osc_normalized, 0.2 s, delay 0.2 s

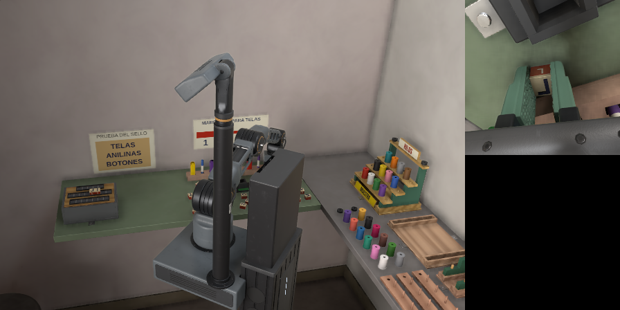R 87 -623 19, 1 1 -100, 89 46 1, 19. Base. Camera -564 1139 1095, 39 -79 -47, -89 -45 3

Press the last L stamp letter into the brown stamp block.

[0.009, 0.002, 0.033, 0.000, 0.000, 0.007, 1.00, 0.000, 0.000, 0.000]
